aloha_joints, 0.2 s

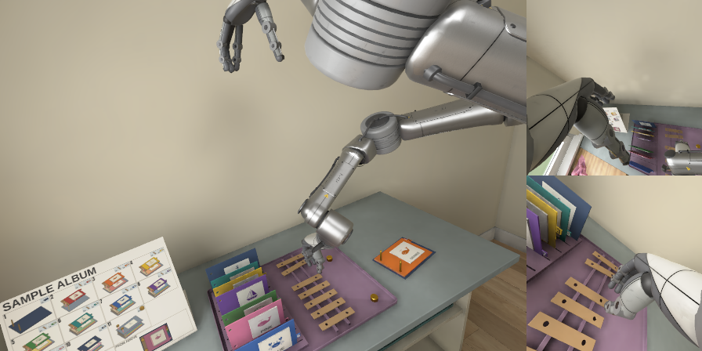R joints 81 17 -96 70 -127 80 -62, 650 0 66, 0 0 -100, 79 -61 0, 25, tips 15 30 134, 25 71 135, 6 71 135, -11 72 132. L joints 113 43 -58 79 80 -101 59, 691 75 706, 0 0 -100, -100 0 0, 104, tips 9 10 133, 25 -112 135, 6 -113 135, -11 -113 131. Torso joints 809. Base. Camera 379 609 690, 51 -77 -38, -86 -48 -18
[1.974, 0.751, -1.015, 1.384, 1.399, -1.765, 1.033, 1.00, 0.009, 0.010, 0.133, 0.025, -0.112, 0.135, 0.006, -0.113, 0.135, -0.011, -0.113, 0.131, 1.414, 0.293, -1.670, 1.219, -2.209, 1.404, -1.077, 0.24, 0.015, 0.030, 0.134, 0.025, 0.071, 0.135, 0.006, 0.071, 0.135, -0.011, 0.072, 0.132, 0.809, 0.000, 0.000, 0.000]

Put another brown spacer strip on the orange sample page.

[1.974, 0.750, -1.015, 1.383, 1.399, -1.764, 1.032, 1.00, 0.009, 0.010, 0.133, 0.025, -0.112, 0.135, 0.006, -0.113, 0.135, -0.011, -0.113, 0.131, 1.408, 0.291, -1.674, 1.216, -2.213, 1.400, -1.074, 0.24, 0.015, 0.030, 0.134, 0.025, 0.072, 0.135, 0.006, 0.072, 0.135, -0.011, 0.072, 0.132, 0.809, 0.000, 0.000, 0.000]
